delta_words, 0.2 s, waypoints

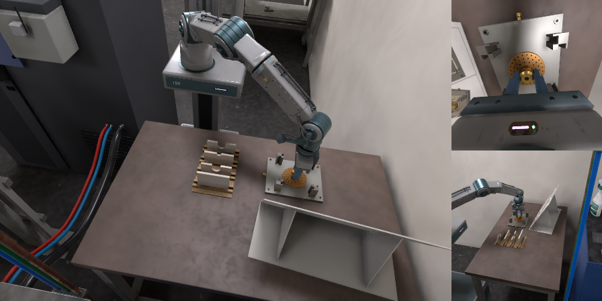R 286 755 558, 0 100 1, 21 -1 98, 29. Base. Camera 1624, 4 76 65, 100 -5 0

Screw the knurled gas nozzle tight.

R right 0 cw 27 close 29 B500500500
